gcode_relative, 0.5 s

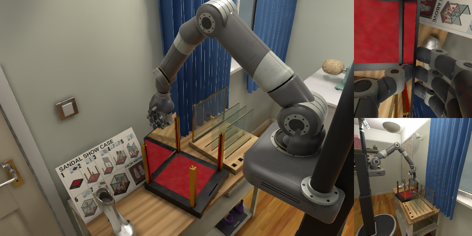R 677 -9 1034, 16 2 -99, 98 9 16, 0, tips 0 -12 175, 30 10 177, 0 10 178, -30 10 178. Base. Camera -90 733 1814, 54 -61 -57, -77 -64 -4

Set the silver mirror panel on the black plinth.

G91 G1 X-0.2 Y-0.5 Z-35.5
